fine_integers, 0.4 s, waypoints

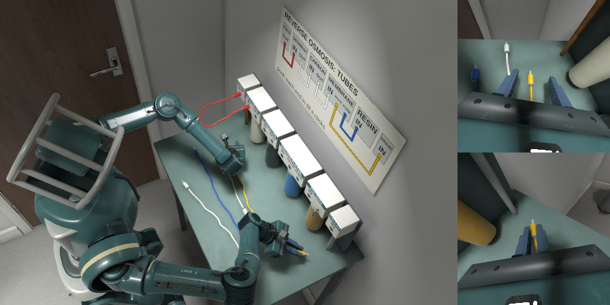R 583 -313 52, 63 -53 -56, -65 -76 0, 12. L 562 185 55, 29 78 -55, 94 -35 0, 60. Base. Camera 146 -666 1339, 26 52 -82, 90 -44 0
58293,-31343,5232,23697,-8724,12593,1202,56152,18528,5471,-19488,-13555,-10534,6047,0,0,0

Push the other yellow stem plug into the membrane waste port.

58286,-31317,5226,23697,-8723,12591,0,56587,19950,1673,-19501,-13558,-10533,2747,8,14,1
